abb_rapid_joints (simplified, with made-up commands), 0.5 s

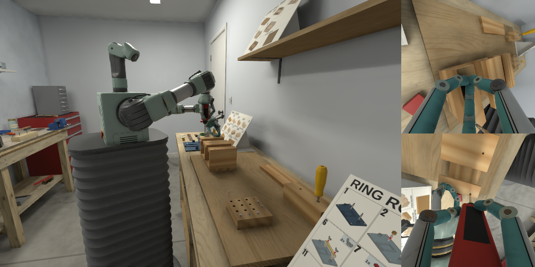R joints 111 -8 -98 55 -103 111 61, 537 104 282, 3 2 -100, -83 56 -1, 34, tips 0 -21 145, 28 5 144, -22 14 146. L joints 80 31 -79 68 -83 77 -81, 618 75 161, 4 -72 -69, 3 -69 72, 0, tips 0 10 146, 5 -2 145, -8 -1 146. Torso joints 405. Base. Camera -116 -954 462, 49 84 -22, 86 -50 -1
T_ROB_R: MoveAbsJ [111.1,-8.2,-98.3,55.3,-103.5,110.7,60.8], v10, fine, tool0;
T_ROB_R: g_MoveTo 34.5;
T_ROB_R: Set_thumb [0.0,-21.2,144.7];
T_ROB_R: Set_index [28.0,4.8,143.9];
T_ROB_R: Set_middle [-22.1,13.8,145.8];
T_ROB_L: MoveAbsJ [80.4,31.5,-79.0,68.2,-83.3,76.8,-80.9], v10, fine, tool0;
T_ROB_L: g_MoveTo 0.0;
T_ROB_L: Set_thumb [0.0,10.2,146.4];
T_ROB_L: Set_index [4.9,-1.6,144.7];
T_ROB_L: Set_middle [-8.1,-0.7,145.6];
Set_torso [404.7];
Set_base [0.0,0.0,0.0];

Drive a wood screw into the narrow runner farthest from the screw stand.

T_ROB_R: MoveAbsJ [109.6,-8.4,-98.9,55.2,-103.7,110.4,61.5], v20, fine, tool0;
T_ROB_R: g_MoveTo 19.8;
T_ROB_R: Set_thumb [0.0,16.9,116.3];
T_ROB_R: Set_index [-19.6,-11.3,105.5];
T_ROB_R: Set_middle [24.3,-14.6,98.9];
T_ROB_L: MoveAbsJ [80.2,31.3,-79.2,67.6,-83.4,76.9,-81.3], v10, fine, tool0;
T_ROB_L: Set_thumb [0.0,6.9,144.8];
T_ROB_L: Set_index [2.8,-3.4,144.6];
T_ROB_L: Set_middle [-4.1,-1.6,144.5];
Set_base [0.0,0.1,0.0];
